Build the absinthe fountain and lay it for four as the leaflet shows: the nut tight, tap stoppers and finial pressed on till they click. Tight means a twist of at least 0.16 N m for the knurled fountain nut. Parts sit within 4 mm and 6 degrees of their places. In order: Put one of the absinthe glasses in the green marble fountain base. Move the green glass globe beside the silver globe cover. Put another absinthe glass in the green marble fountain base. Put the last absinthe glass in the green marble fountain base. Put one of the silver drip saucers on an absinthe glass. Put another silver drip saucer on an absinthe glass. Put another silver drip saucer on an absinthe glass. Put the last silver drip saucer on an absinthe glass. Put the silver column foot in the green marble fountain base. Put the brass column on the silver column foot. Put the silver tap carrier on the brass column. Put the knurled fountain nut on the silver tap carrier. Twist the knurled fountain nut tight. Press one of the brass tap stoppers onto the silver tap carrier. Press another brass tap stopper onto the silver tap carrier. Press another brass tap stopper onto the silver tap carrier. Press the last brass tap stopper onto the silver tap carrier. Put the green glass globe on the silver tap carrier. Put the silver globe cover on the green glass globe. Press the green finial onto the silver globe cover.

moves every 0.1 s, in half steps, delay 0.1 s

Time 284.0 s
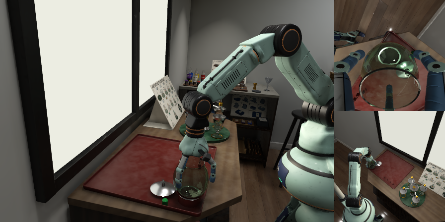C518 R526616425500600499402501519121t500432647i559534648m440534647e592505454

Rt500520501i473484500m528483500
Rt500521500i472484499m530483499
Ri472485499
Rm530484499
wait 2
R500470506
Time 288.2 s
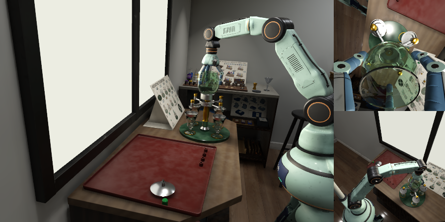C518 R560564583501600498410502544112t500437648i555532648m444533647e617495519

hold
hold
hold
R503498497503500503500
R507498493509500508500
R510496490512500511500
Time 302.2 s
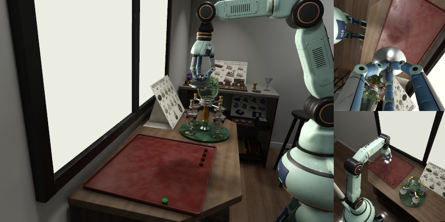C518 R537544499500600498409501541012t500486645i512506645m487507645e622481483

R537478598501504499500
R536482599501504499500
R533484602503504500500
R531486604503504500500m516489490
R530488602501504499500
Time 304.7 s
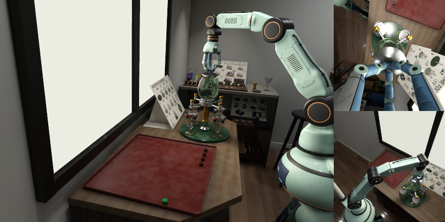C518 R560548583500600498413501550012t500485645i511506645m487507645e617495519

R500508500
R501508499
R501508499
R500508500
R500508500
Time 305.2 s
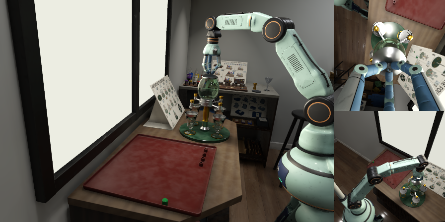C518 R561551583500600498413501550012t500485645i511506645m487507645e617494519

R500506500
hold
R500500500
hold
R500500500
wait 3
Rt500507497i491495495m509494495
Rt500501500i499499500m501499500
Rt500498500i502501500m498501500
Rt500496500i503502500m497502500
Rt500496499i504502499m497502499
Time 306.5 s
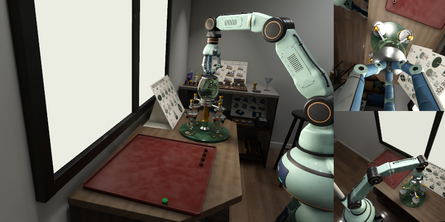C518 R560551583500600498413501550016t500483646i513507645m485508645e617494519

hold
Rt500497501i504502501m498502501
Rt500497501i503503502m498502502
Ri503503502m498502502
Ri502502501
Rt500499500m499501500
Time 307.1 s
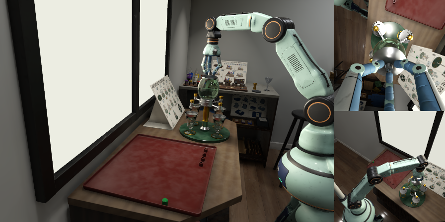C518 R560551583500600498413501550028t500478646i518511646m481511647e617494519

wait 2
R500472497
R500444489
R502434460
R504442429500502500500
R503456407500504500500
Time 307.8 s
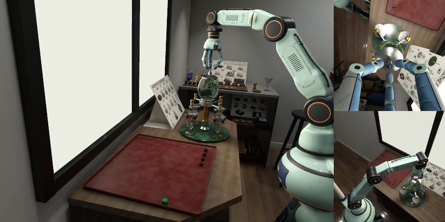C518 R561542580500600499413501550030t500477646i519511646m480512646e618493517

R501472397500504500500
R500488395499504499500
R498496394497504500500
R497500393
R497504390500504500500
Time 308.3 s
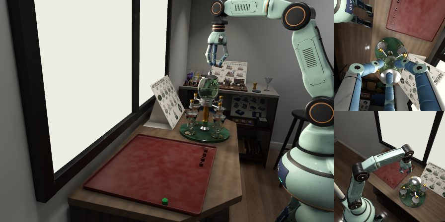C518 R561535552500600499415501553030t500477646i519511646m480512646e628481498

R494508393
R490508394497504500500
R487510394497504500500
R483512393497504500500
R480512393499504501500
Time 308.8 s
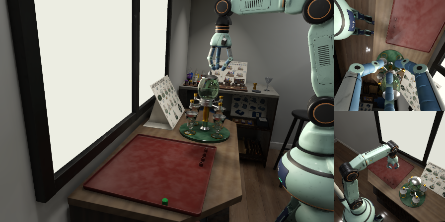C518 R559537523500600499417501556030t500477646i519511646m480512646e637476485

R477514396499504501500
R473516398499504501500
R469518399497506500500
R464520398
R462522401499504501500
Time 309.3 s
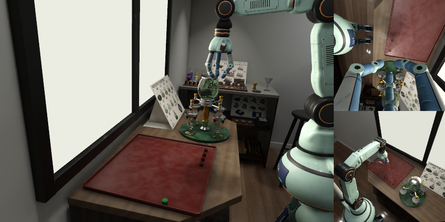C518 R553541494500600499420500560030t500477646i519511646m480512646e638476480

R460526402499504501500
R459530404497506500500
R453536407
R452540411499504501500
R451546415499504501500
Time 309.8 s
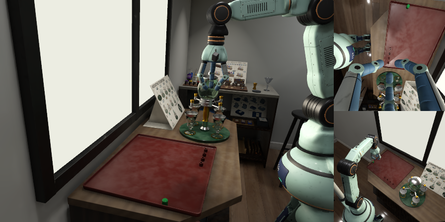C518 R542549468500600499422501563030t500477646i519511646m480512646e628478476

R451550418499504501500
R448558421499504501500
R447562425499506501500
R450570431
R450574436499504501500
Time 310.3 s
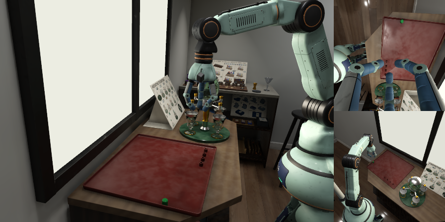C518 R529563445500600499425500566030t500477646i519511646m480512646e612486468

R450580442499504501500
R453584448499504501500
R456588453499504501500
R458594457499504501500
R459598462500504503500
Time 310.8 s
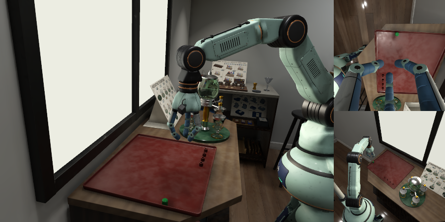C518 R517584430500600499428501569030t500477646i519511646m480512646e596499459

R462600467500504503500
R465600473
R468600478499502501500
R474596484499504501500
R481586488
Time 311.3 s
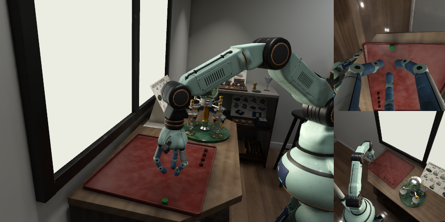C518 R508611420500600500430500571030t500477646i519511646m480512646e583517451

R487572490
R491554495
R496534499
R497516500
hold
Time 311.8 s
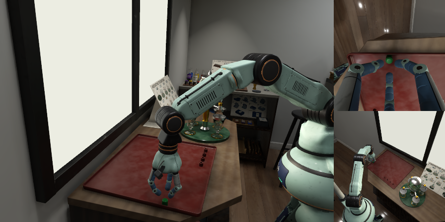C518 R504628418500600499431500572030t500477646i519511646m480512646e577528448

hold
hold
R501514501
R503526500501502499500
R501530499
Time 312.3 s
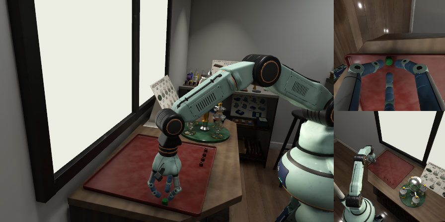C518 R504630418499600499431500572030t500477646i519511646m480512646e577529448

R500526497
R500516497t500503499i496498498m504497498
Rt500502500i498499500m502499500
Rt500502500i497498499m503498499
Rt500504499i494496498m506497498
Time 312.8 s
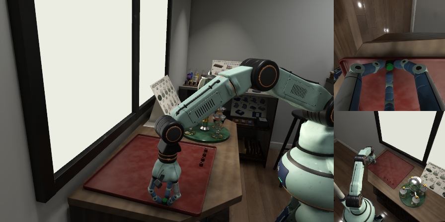C518 R505635418500600500432500573025t500479646i517510646m482510646e576532447

Rt500507497i491495496m509495496
Rt500507497i491495496m509495496
Rt500506498
hold
R502498507
